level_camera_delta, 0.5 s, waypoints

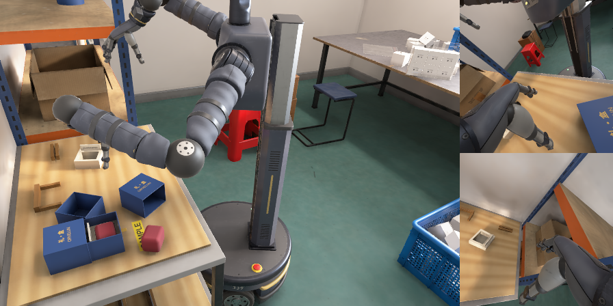R -349 363 1140, 0 100 0, -100 0 1, 96, tips 15 -12 123, 21 106 124, 4 106 125, -13 107 122, -28 104 102. L -319 558 842, 9 100 0, -26 2 -97, 96, tips 15 10 124, 24 -103 125, 7 -104 126, -10 -40 65, -21 -39 59. Base. Camera 676, 2 54 84, 100 -4 0

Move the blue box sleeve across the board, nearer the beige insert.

R500500500500500500500 L594513406502531511499t500500501i500500500m500500500r500500500l501500501 B500500500
